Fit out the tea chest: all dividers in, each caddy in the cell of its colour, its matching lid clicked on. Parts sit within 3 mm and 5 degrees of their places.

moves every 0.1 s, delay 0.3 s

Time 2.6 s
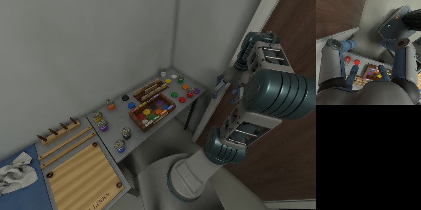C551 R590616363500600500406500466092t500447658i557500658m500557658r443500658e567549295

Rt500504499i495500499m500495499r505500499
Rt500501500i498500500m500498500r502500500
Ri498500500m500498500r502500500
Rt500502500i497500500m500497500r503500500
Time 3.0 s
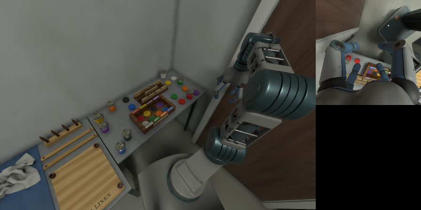C551 R590617363500600500406500466075t500454658i548500658m500548658r452500658e567549295

R495501498500501500500t500505500i494500500m500494500r506500500
R487502496500502500500t500502499i497500499m500497499r503500499
R476503492500503500500t500508498i488500497m500488497r512500497
R465505489500504500500t500502499i497500499m500497499r503500499
R457506487500505500500t500507499i490500498m500490498r510500498
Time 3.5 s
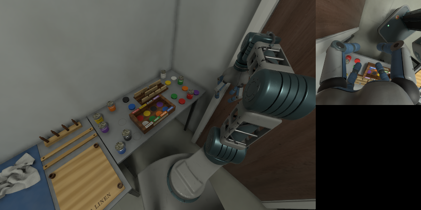C551 R589617363500600500406500467067t500457658i543500658m500543658r457500658e566549294

R452507485500506500500t500498501i503500501m500503501r497500501
R451507484500507501500
R450508484499507501500
R450508484499506501500i503500501m500503501r497500501
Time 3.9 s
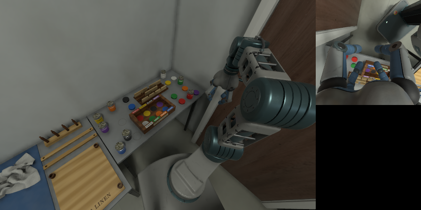C551 R576619359500600500404501472054t500463656i536500656m500536656r464500656e562549287

R449508484499506501500
R450507484499507501500
R450507484499507501500
R450507484500506501500
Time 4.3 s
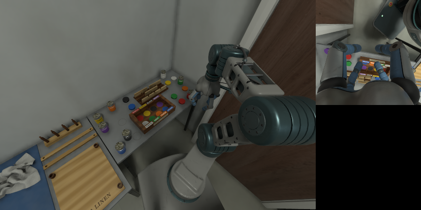C551 R555622351501600500402501482059t500461657i539500657m500539657r461500657e560552279

R449507484500506500500
R449508484499506500500
R449508484499506501500
R451507484499507501500
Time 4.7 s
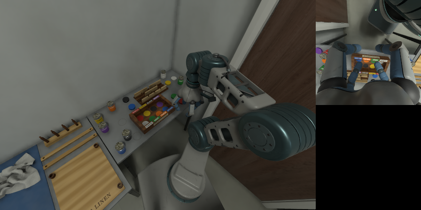C551 R535625344500600500400500491060t500461657i539500657m500539657r461500657e562557277

R452506485500506501500
R457506487500505501500
R464505489500505501500
R474504491499504501500
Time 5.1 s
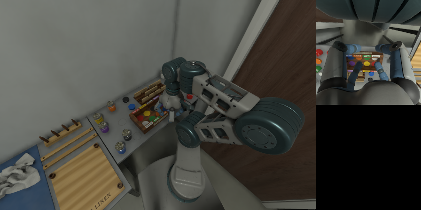C551 R514628337501600500400501501060t500461657i539500657m500539657r461500657e562559283

R482503494499502501500
R490501497
hold
hold
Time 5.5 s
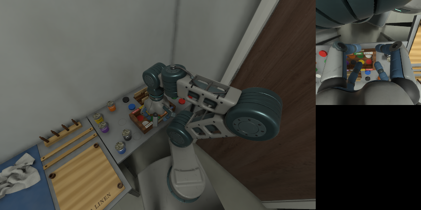C551 R499631331501600500400501508060t500461657i539500657m500539657r461500657e557559289

hold
hold
hold
B500500497
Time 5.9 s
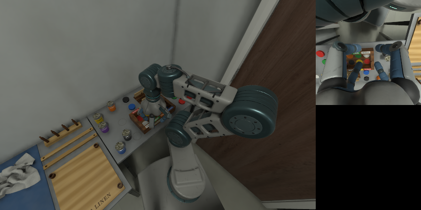C551 R497631330500600500400500509060t500461657i539500657m500539657r461500657e556558290

B500500489
B500500477
B500500466
R501500500 B500500456
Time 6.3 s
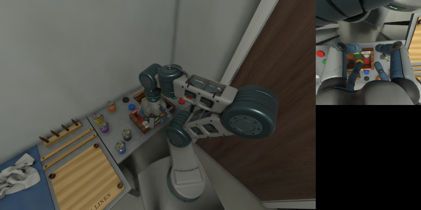C551 R497631330500600500400500509060t500461657i539500657m500539657r461500657e556558290

B500500448
B500500441
R500500500500501500500 B500500435
B500500429
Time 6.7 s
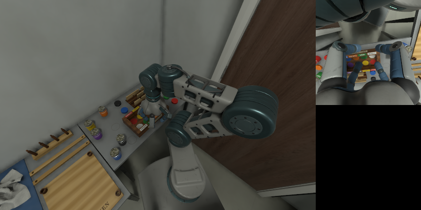C551 R497631330500600500400500509060t500461657i539500657m500539657r461500657e555558290

R501500501 B500500424
B500500421
B500500420
B500500420
